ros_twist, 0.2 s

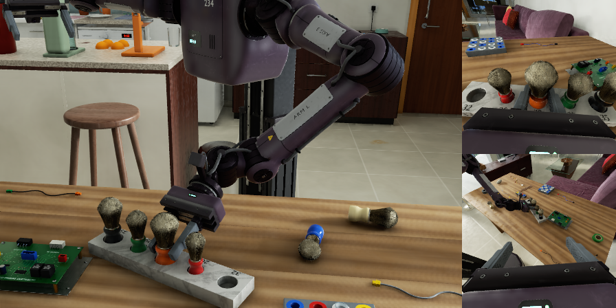R 505 -109 367, 6 78 -62, 100 -6 2, 110. L 508 397 47, 85 31 -42, 35 -94 0, 34. Base. Camera 860 1016 504, -58 -72 -37, -78 63 1

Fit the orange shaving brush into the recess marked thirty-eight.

right_twist: {linear: {x: 0.000, y: 0.000, z: 0.000}, angular: {x: 0.00, y: 0.00, z: 0.00}}
right_gripper: {position: 0.110}
left_twist: {linear: {x: 0.001, y: 0.001, z: -0.003}, angular: {x: 0.00, y: 0.00, z: 0.00}}
left_gripper: {position: 0.050}
cmd_vel: {linear: {x: 0.000, y: 0.000}, angular: {z: 0.00}}
